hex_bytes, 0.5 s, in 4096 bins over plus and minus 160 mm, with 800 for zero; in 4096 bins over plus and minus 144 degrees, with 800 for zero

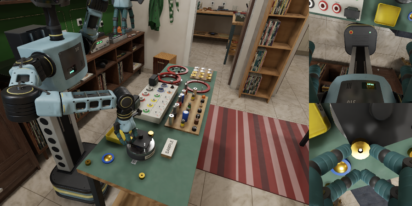R -107 576 559, 0 100 0, 75 0 -66, 18, tips 19 -17 131, 19 18 131, -19 6 127, -19 -7 127. L -129 171 852, 0 100 0, -19 0 -98, 112, tips 19 66 131, 19 -66 131, -19 -66 131, -19 66 131. Base. Camera 680, 2 56 83, 100 -3 0

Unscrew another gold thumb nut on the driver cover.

7FF8078008008017EEB9980373082E8009028448008A4827800763827800800800800800800000800800800800800800800800800800800800800800800
